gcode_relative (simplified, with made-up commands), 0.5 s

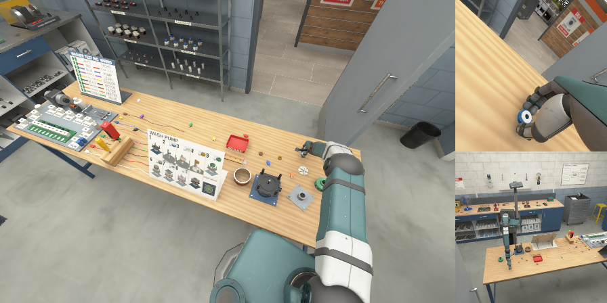R 760 162 15, 0 0 -100, 98 20 0, 25, tips 15 24 124, 24 65 126, 7 64 125. Base. Head 35 56. Camera -2 214 915, 46 32 -83, 57 -82 0

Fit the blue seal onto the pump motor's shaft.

G91 G1 X0.0 Y0.0 Z0.0 A0.0 B0.0 C0.0 S7.3
M100 (thumb) 0.6 6.4 -1.0
M100 (index) -0.6 -4.3 0.1
M100 (middle) -0.9 -3.0 -0.7
